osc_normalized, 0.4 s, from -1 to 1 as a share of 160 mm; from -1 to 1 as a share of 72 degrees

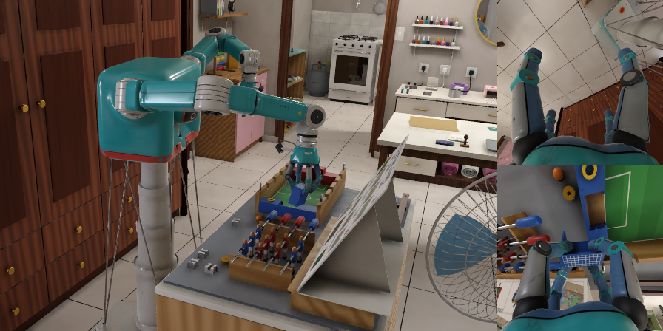R 564 -296 127, -1 -15 -99, 93 36 -7, 36, tips 0 -24 123, 24 0 123, 0 25 123, -26 0 123. L 271 361 186, -1 0 -100, 0 -100 0, 126, tips 0 73 123, 73 0 123, 0 -73 123, -73 0 123. Base. Camera 649 -1681 675, -16 93 -33, 98 19 4

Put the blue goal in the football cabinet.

[-0.041, 0.036, 0.010, 0.005, -0.028, -0.223, 0.48, 0.000, 0.000, 0.000, 0.000, 0.000, 0.000, 0.000, 0.000, 0.000, 0.000, 0.000, 0.000, 0.000, 0.000, 0.000, 0.000, 0.000, 0.000, -1.00, 0.000, 0.000, 0.000, 0.000, 0.000, 0.000, 0.000, 0.000, 0.000, 0.000, 0.000, 0.000, 0.000, 0.000, 0.000]
